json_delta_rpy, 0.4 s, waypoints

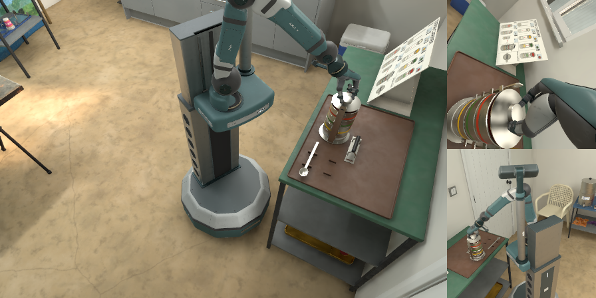R 350 375 1013, 33 -7 -94, 23 97 1, 22, tips 14 21 125, 15 70 125, 6 45 63. Base. Camera 844 -477 1841, -53 30 -79, 54 84 -4

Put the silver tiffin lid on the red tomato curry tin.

{"arm": {"position": {"x": 0.7, "y": -0.4, "z": -1.6}, "grip": 0.07, "thumb": {"thumb_x": 2.0, "thumb_y": 16.0, "thumb_z": -3.0}, "index": {"index_x": 1.8, "index_y": -14.5, "index_z": -3.8}, "middle": {"middle_x": 0.0, "middle_y": -0.7, "middle_z": 0.2}}}
